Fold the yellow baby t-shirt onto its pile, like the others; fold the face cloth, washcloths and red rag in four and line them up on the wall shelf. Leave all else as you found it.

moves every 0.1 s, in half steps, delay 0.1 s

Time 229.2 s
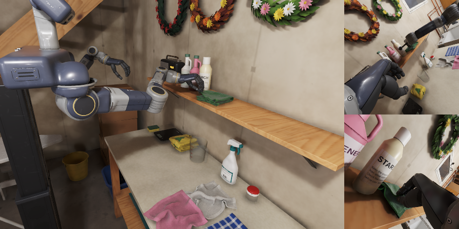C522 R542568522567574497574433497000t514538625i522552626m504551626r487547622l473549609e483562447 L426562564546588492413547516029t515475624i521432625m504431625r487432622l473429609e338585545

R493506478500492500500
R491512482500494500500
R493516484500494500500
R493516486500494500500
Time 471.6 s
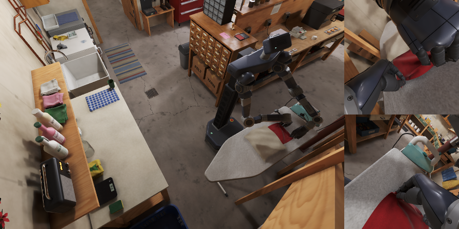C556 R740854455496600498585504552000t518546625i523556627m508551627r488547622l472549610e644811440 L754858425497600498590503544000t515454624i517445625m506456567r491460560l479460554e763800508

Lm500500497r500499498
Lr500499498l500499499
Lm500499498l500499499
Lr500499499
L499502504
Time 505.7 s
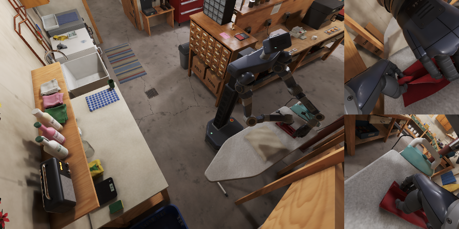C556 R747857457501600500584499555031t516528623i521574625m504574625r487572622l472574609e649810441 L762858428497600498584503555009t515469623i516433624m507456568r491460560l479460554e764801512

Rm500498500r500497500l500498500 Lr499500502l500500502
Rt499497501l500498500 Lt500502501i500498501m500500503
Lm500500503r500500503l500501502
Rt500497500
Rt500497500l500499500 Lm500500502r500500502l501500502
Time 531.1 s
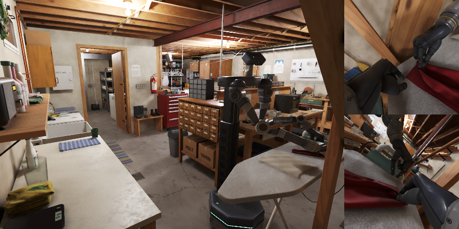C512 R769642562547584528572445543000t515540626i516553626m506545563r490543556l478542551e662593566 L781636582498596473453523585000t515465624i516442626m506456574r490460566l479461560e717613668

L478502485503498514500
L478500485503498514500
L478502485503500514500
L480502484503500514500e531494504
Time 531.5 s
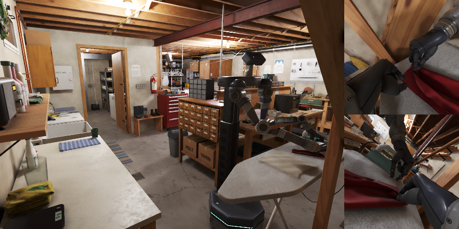C512 R769642562547584528572445543000t515540626i516553626m506545563r490543556l478542551e662593566 L776637578486596475449515585000t515465624i516442626m506456574r490460566l479461560e721612668

L478502485503498514500
L481504488503498514500
L481510488503500511500
L484516491502502507500
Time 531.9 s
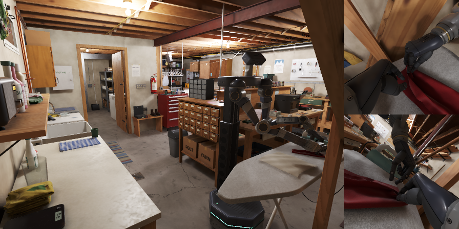C512 R769642562547584528572445543000t515540626i516553626m506545563r490543556l478542551e662593566 L772638575476595478447506585000t515465624i516442626m506456574r490460566l479461560e726611669

L486520492502502504500
L490522496
L493518499
L494512500
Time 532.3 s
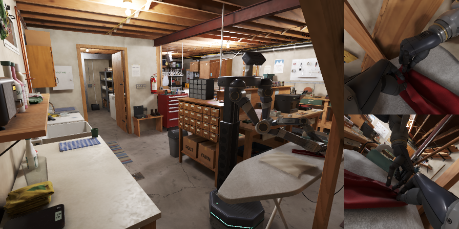C512 R769642562547584528572445543000t515540626i516553626m506545563r490543556l478542551e662593566 L769641573472594480448503585000t515465624i516442626m506456574r490460566l479461560e726611668

L497506500500500500500
L497502500
hold
hold
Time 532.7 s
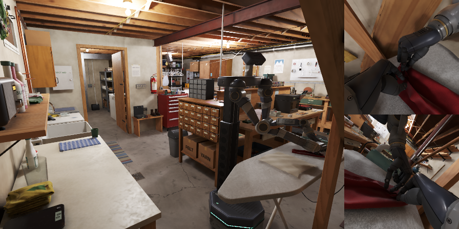C512 R769642562547584528572445543000t515540626i516553626m506545563r490543556l478542551e662593566 L769644573472594480448503585000t515465624i516442626m506456574r490460566l479461560e725611668

hold
hold
L497500500
hold
hold
hold
L497500500
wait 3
Rt501514495i502487495m500499502r500499502l500499501
Rt500501498i500499499m500499506r500498506l501497503
Rt500493498i499510500m500497509r500497507l501498505
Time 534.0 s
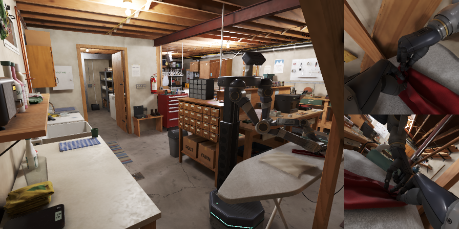C512 R769642562547584528572445543000t515540626i516554626m506544564r490542557l478541552e662593566 L769644573472594480448503585000t515465624i516442626m506456574r490460566l479461560e725611668

Rt500492498i499509499m500499508r500499507
Rt500491498i499509499m500500502l500500503
Rt500496500i500503500m500501502r500501503
Rm500501502r500500502l500500502
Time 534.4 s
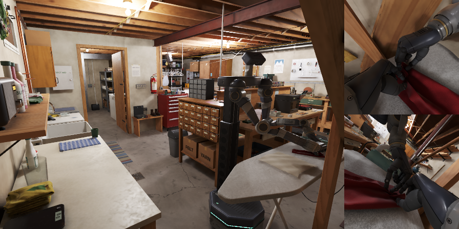C512 R769642562547584528572445543006t515532624i515562625m506543572r490540564l478540557e662593566 L769644573472594480448503585000t515465624i516442626m506456574r490460566l479461560e725611668

Ri500499501
Ri500499500l500500502
hold
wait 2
R496496502499502501500
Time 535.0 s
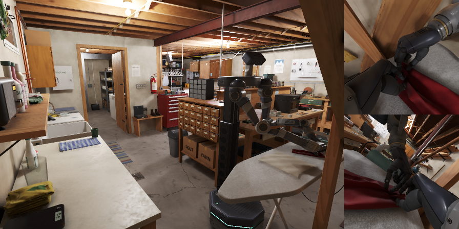C512 R769642562547584528572445543006t515532624i516562626m506544574r490540566l478540559e662593566 L769644573472594480448503585000t515465624i516442626m506456574r490460566l479461560e725611668

R494492500499504504500
R490488499499506504500
R489486500497508503500
R486488501496508504500
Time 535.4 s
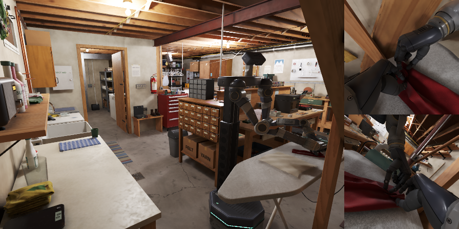C512 R768640562546585526574447542006t515532624i516562626m506544574r490540566l478540559e659594566 L769644573472594480448503585000t515465624i516442626m506456574r490460566l479461560e725611668

R486492503497510506500
R483496504499510504500
R482498505499510504500
R485500505497510503500e476512500
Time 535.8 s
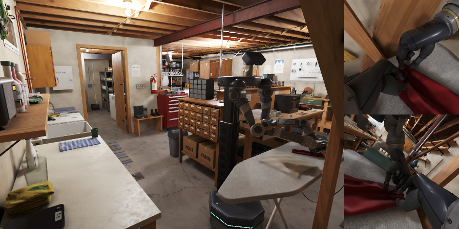C512 R766639562544587521579451537006t515532624i516562626m506544574r490540566l478540559e653598567 L768644573472594480448503585000t515465624i516442626m506456574r490460566l479461560e725611668

R489502503497510503500
R492508503
R494512503500504500500
R496512502
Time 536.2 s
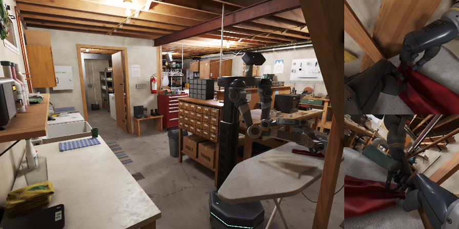C512 R763640562544588517582453533006t515532624i516562626m506544574r490540566l478540559e649601567 L768644573472594480448503585000t515465624i516442626m506456574r490460566l479461560e725611668

R497508503
R499504501
hold
hold
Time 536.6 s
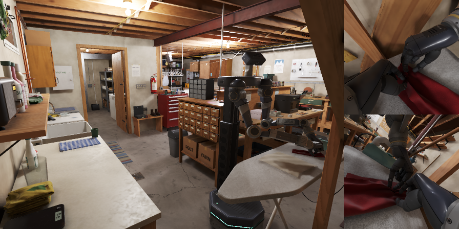C512 R763642563544588517583453532006t515532624i516562626m506544574r490540566l478540559e648601568 L768644573472594480448503585000t515465624i516442626m506456574r490460566l479461560e725611668

Lt501500500
hold
R499500501
R499504501
R497506500
R497508500
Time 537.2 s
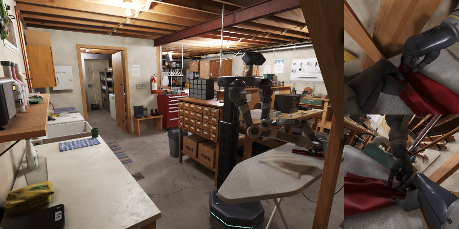C512 R763643562544588517582453532005t515532624i516562626m506544574r490540566l478540559e649601568 L768644573472594480448503585000t516465624i516442626m506456574r490460566l479461560e725611668

R497508500
R499508501
Rt499497501
Rt499496501 Lt499501500
hold
Rt499495501
Rt499494502
hold
Rt498494502
Rt498493501
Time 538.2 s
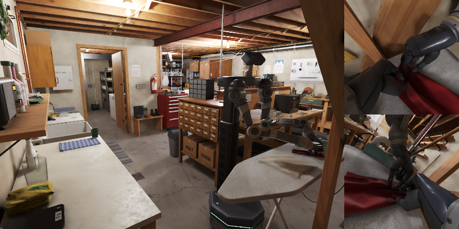C512 R763643562544588517582453532004t516534624i516562626m506544574r490540566l478540559e649601568 L768644573472594480448503585001t515465624i516442626m506456574r490460566l479461560e726611668

Rt498493501 L500502503
L503502506
Rt498492502 L506502508
L506500511
R499506501 L508500512
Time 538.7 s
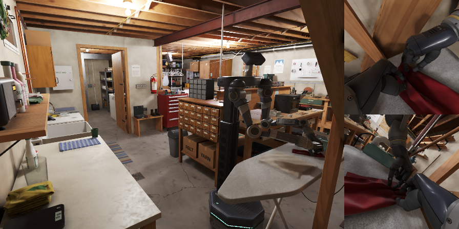C512 R763643562544588517582453532004t515533624i516562626m506544574r490540566l478540559e649601568 L769644573472594480448503585000t516465624i516442626m506456574r490460566l479461560e725611668

Rt498492501 L508500512
Rt498492501 L507500510t498501500
Rt498492501 L506500508
Rt498492501 L506500511
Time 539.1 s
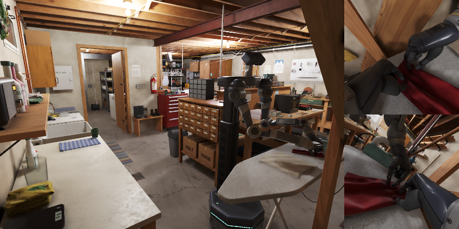C512 R763643562544588517582453532005t515533624i516562626m506544574r490540566l478540559e649601568 L770644576472594480448503585000t516465624i516442626m506456574r490460566l479461560e725612668

R496508502 L506500511
Rt498492501 L506500511t498501500
L506502511
Rt498491502 L506500511
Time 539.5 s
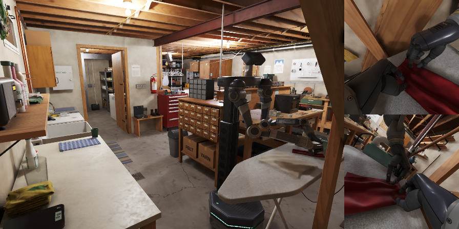C512 R763643563544588517582453532005t515533624i516562626m506544574r490540566l478540559e649601569 L772644578472594480448503585000t515464624i516442626m506456574r490460566l479461560e724612669

L507500510
L507500510
R497508500 Lt498502501
hold
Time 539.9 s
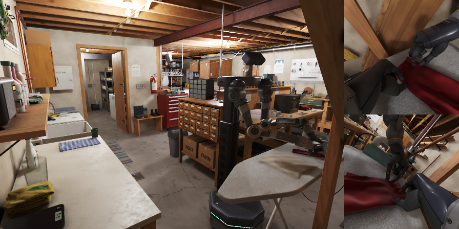C512 R763643563544588517582453532005t515532624i516562626m506544574r490540566l478540559e649601569 L774644580472594480448503585000t515464624i516442626m506456574r490460566l479461560e724612669

L497500500t500500501
hold
Rt499491502
Rt499487501i500503500
R497504500499500501500t499486501i499503500 L497496500t501501500
R497500500t499486501i499503500 L499492501499500499500
